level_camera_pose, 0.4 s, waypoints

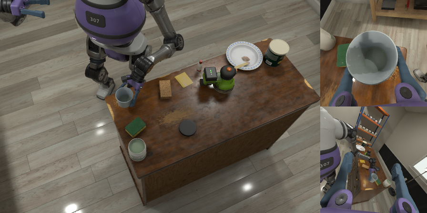R -466 892 967, 99 11 5, 8 -26 -96, 100. L -151 1307 776, -49 72 -48, -75 -7 66, 91. Camera 1414, 2 87 49, 100 -2 0
R383723492599511505508474404100 L462827444451572452425493566091

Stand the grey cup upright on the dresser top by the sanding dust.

L463841451452575453430500571086
